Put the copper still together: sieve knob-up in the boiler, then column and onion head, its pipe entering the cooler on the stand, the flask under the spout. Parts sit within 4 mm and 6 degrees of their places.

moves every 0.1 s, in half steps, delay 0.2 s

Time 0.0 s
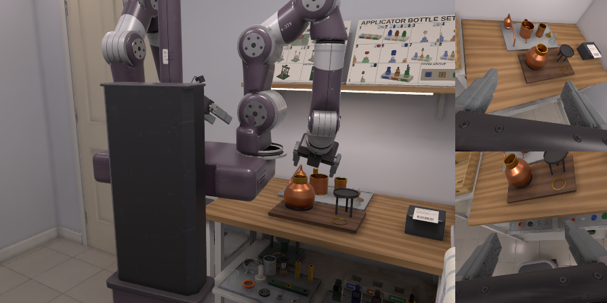C513 R560578512510568573591523466094e548470472 L492555585570558541558487419094e437460532

hold
R499498501 E507500
E527498
L499498501 E555497
E587495
E616493
E639491
E655490
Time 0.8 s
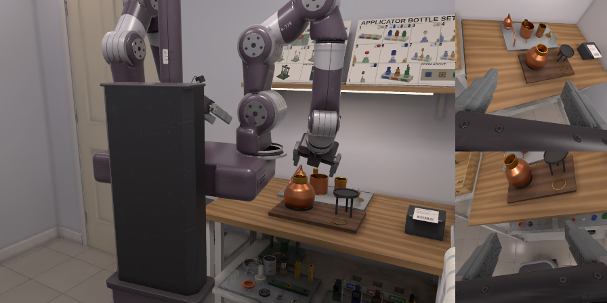C513 R560578512510568573591523466094e547470473 L492555585570558541558487419094e437460532

E661490
L498500500 E659491
E648491
E628492
E602494
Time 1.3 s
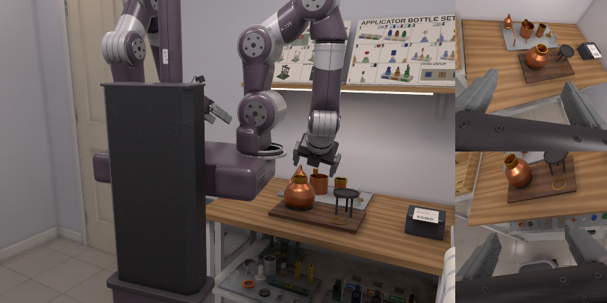C513 R560578512510568573591523466094e547470473 L492555585570558541558487419094e437460532

E569496
hold
hold
hold
hold
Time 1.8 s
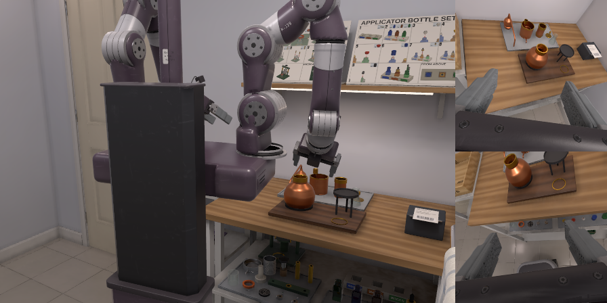C513 R560578512510568573591523466094e547470473 L492555585570558541558487419094e437460532

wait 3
B500500499
B500501495
B500503489
B501505482
B501506476
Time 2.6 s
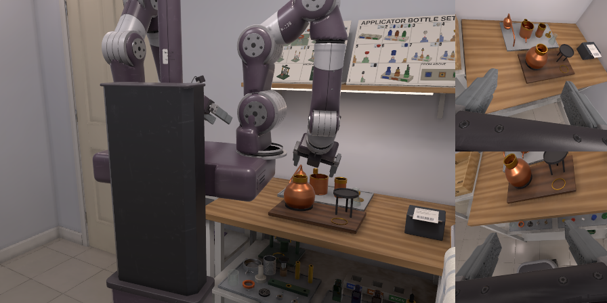C513 R560578512511568573591523465094e547470472 L493555585571558541557487419094e437460533

B501507470
B502509464
R498500499 B502511458
B502512452
B503513447
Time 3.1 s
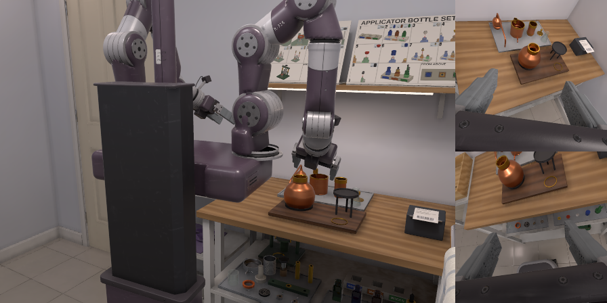C513 R559578504518568571586523455094e541470465 L500555584575558533548487413094e439460539

B503514442
B503515438
B503517433
B504518429
B504518426
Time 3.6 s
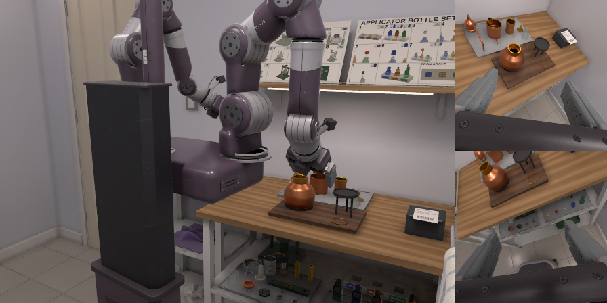C513 R554578489533568566575523438094e527470454 L513555580580558516529487405094e445460549

B504519423
B504520419
B505520417
B505521416
B505521414
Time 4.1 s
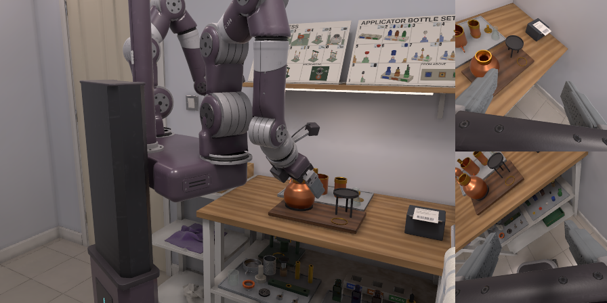C513 R542578471550568554555523420094e507470445 L529555570581558493501487401094e455460560

B505521413
B505522413
B505522413
B505521414
B505521415
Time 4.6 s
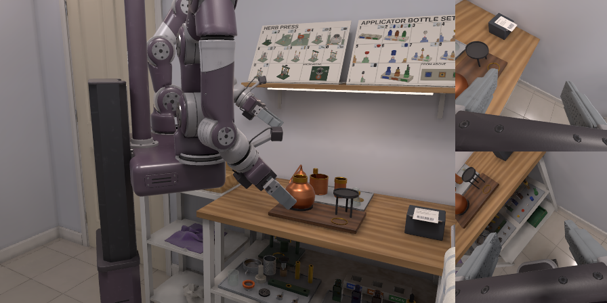C513 R524578456564568535526523406094e483470443 L543555554575558468469487406094e470460568

B504521416
B504520418
B504519421
B504519423
B504518427
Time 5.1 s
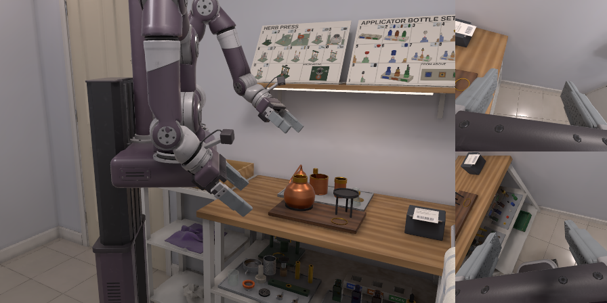C513 R503578448572568514496523403094e459470448 L551555536561558446442487420094e485460571

B504517431
B504516434
B503515439
B503514444
B502513449
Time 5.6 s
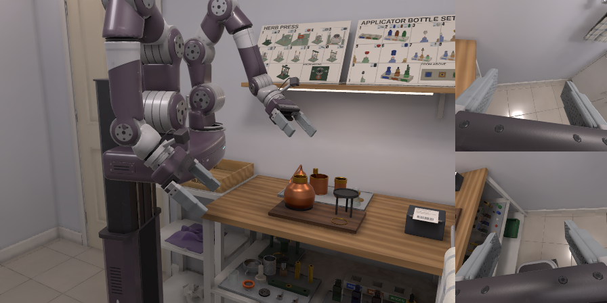C513 R484578446573568494471523407094e442470457 L553555518545558432423487438094e498460569

B502512454
B502510460
B502508466
B501507472
B501506478
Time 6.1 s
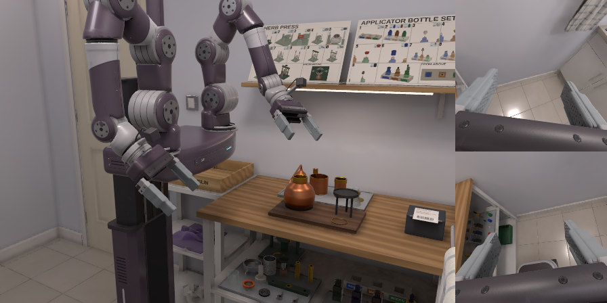C513 R472578448571568482456523413094e433470465 L552555507533558425413487452094e506460567

B501504484
B500502490
hold
hold
hold
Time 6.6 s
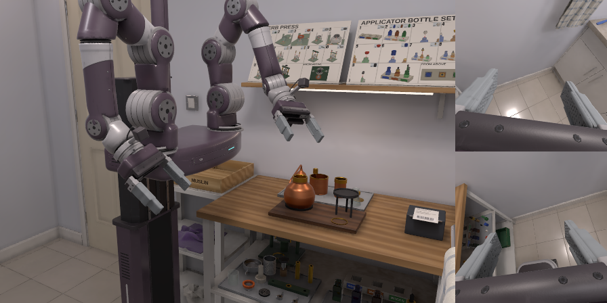C513 R467578449570568477450523416094e430470468 L551555503528558423410487457094e509460566

hold
hold
R502500501 L502502501
R502508501e500510500 L502510501e500510500
R500522500e500524500 L500522500e499524502
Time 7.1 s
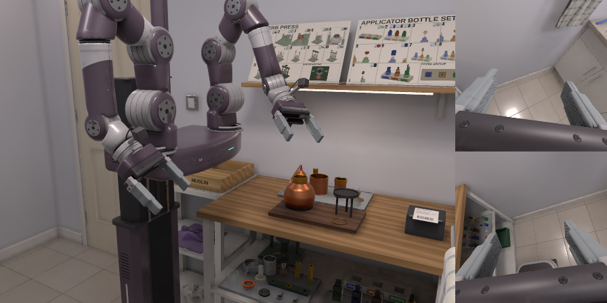C513 R467578449570568477450523416094e430470468 L551555503528558423410487457094e509460566

R499538502e500538500 L499536502e500536500
R499548502e496548495 L499548502e505544496
R502554501e494554491 L502554501e509550494
R502548501e500548497 L502548501e504548498
R500544500e502544501 L502544501e500546500
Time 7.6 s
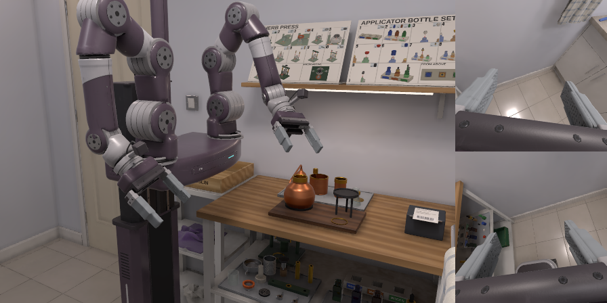C513 R467589449570568477450523416094e429481467 L551566503528558424410487457094e510470565

R500542500e502544501 L499544502e500546500
R502544501e500544500 L499546502e500546500
R502544501e502544501 L500544500e499546502
R499544502e500544503 L502544501e499546502
R499540502e502542504 L502540501e496544502
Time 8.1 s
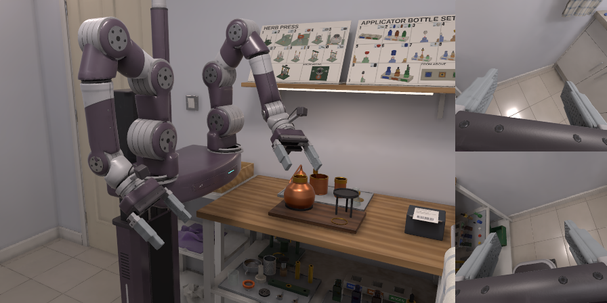C513 R467601449570568477450523416094e429493467 L551578503528558423410487457094e510483565

R500530500e506534509 L500532503e490538508
R502518501e507520507 L499518502e491524506
hold
hold
hold
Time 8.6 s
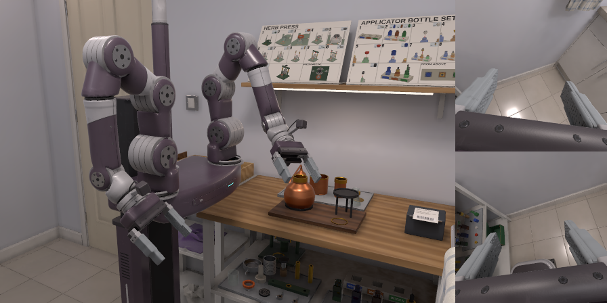C513 R467608449570568477450523416094e430500468 L551585503528558423410487457094e508490566

hold
L512504511500494503500
L523508523502486504500
L534514539503478507500
L543518550503472510500
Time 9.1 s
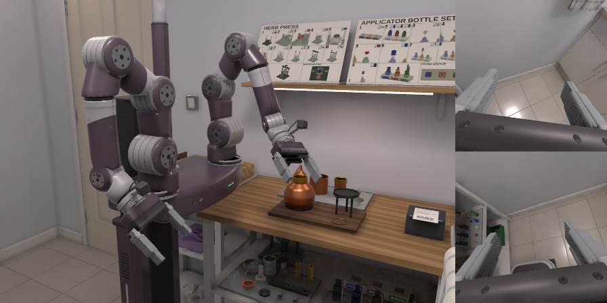C513 R467608449570568477450523416094e430500468 L553586505531559425413486453094e509490566

L552520558505466511500
L556522563505464511494
L556524566505464511500
L558524567505464511490
L558524570506464509500
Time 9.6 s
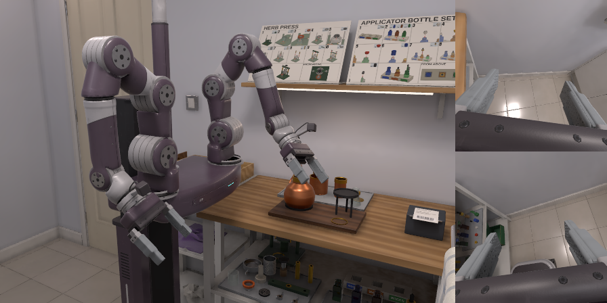C513 R467608449570568477450523416094e430500468 L566592520545565438431480430088e513491568

L559524573506462509495
L559524576505462511500
L560524579505464511494
L560524581506464512500
R500498500 L559524583508462510494
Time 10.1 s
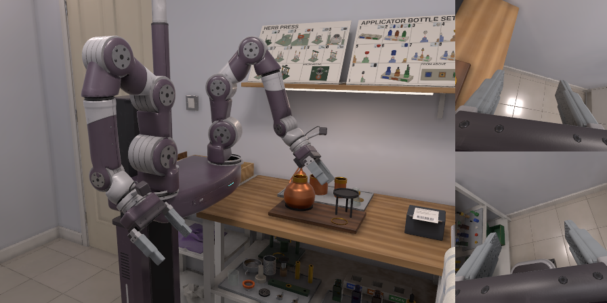C513 R467608449570568477450523416094e430500468 L581598539555571457459478412071e521494570

L561524584508462510500
L561524587505464511494
L562524590505464511500
L562524590506462509493
L561524591508462510500
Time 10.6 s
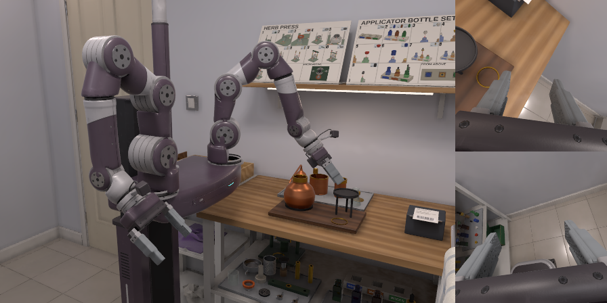C513 R467608449570568477450523416094e430500468 L596605562557579478492479403059e532498575

L559524593508464510494
L561522594506464509500
L563522595505464511500
L562520597505462511500
L560520599508462510500
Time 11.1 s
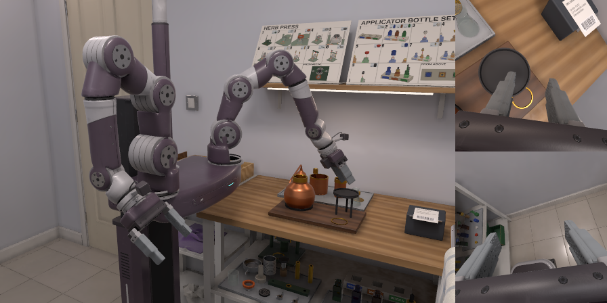C513 R467608449570568477450523416094e430500468 L612613585552585499525484405046e544505581

L559516600506464509500
L558514599506464509500
L556516601506464509500
L553516598506464509500
L548512592506466509500
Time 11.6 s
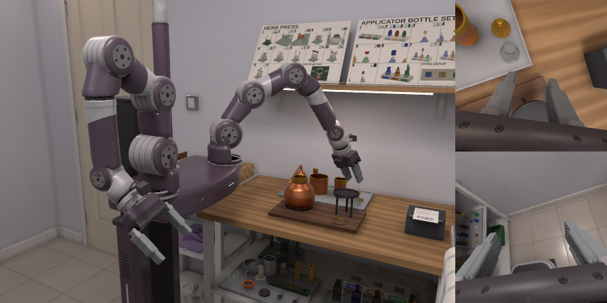C513 R467608449570568477450523416094e430500468 L626619611540590519556492418046e556517589

L542510583506468509500
L528506564505474506500
L516502543505482503500
L508498520
L503498507
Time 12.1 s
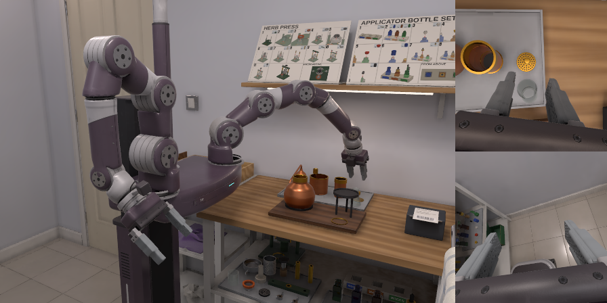C513 R468608449570568477450523416094e430500468 L636622630527592530575500434046e565531595

hold
hold
L498498499500498500500
hold
L500506500
L502520504
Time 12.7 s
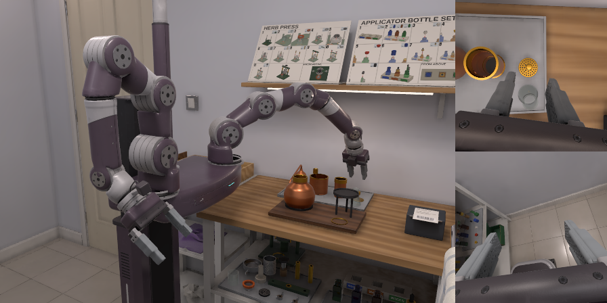C513 R467608449570568477450523416094e430500468 L636622631526591531576500435046e565532596

L505538511
L507554515499500502500
L509560516
L510556517500498500500
L510550514500498500500
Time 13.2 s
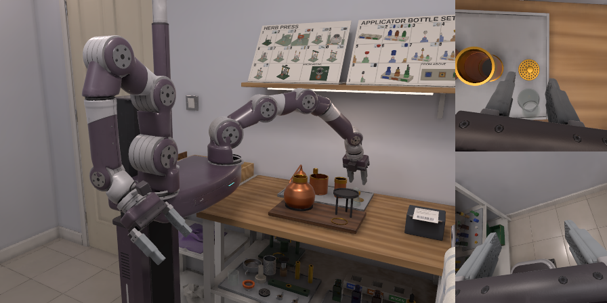C513 R467608449570568477450523416094e430500468 L637632633525592530576501435046e568542598

L508542513
L508530510
L506522509
L504512505
hold
